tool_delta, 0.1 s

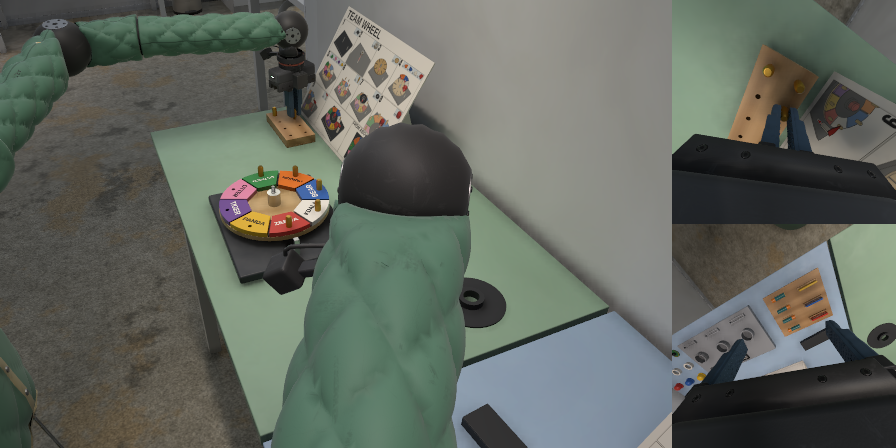R 43 419 316, 0 100 0, -15 0 99, 110. L -113 661 1365, 0 100 0, 78 0 62, 11. Base. Camera 706, 0 60 80, 100 1 0

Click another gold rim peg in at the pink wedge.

R500500500500500500500 L491489466500500497489
